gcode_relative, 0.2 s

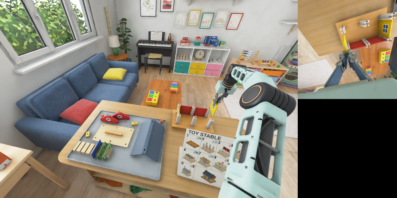R 740 -171 250, 20 0 -98, -2 100 0, 5. Base. Camera 3 154 810, 75 17 -63, 22 -98 0

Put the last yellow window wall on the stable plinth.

G91 G1 X-0.6 Y-1.1 Z-3.3 A0.0 B0.0 C0.0 S0.0
